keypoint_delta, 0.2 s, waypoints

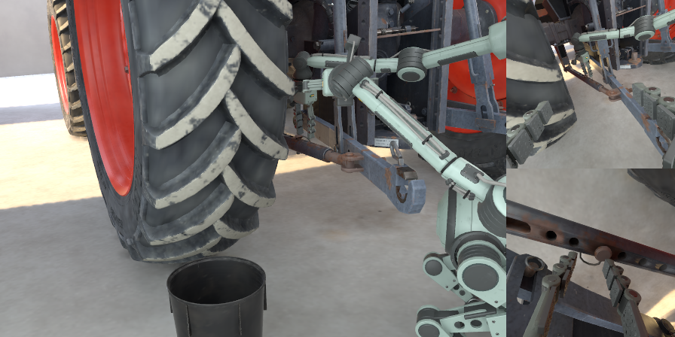R 161 398 1749, 5 98 18, -59 -12 80, 44. L 182 172 1187, 4 21 98, 100 1 -4, 116. Camera 885, -1 29 96, 100 4 0

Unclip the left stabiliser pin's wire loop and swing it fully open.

R511516498500498515512494511 L500501500499499501499499501
